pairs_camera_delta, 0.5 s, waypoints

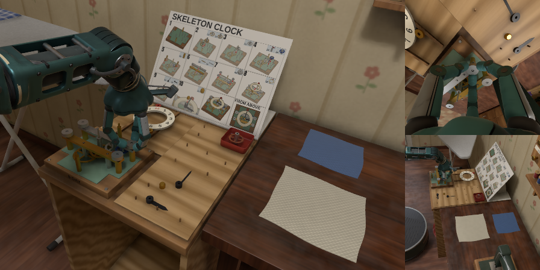R -160 14 684, -9 81 58, -21 56 -80, 19, tips 0 -17 152, 15 9 152, -15 9 152. Base. Camera 1263, 9 -81 -58

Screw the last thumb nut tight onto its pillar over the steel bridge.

position x=-1 y=-1 z=+0 rotation rx=-0.1 ry=+2.2 rz=+1.5 grip=-15 thumb thumb_x=+0 thumb_y=+4 thumb_z=-2 index index_x=-5 index_y=-3 index_z=-2 middle middle_x=+4 middle_y=-3 middle_z=-2 | base forward=+0 left=+0 turn_left=+0.0
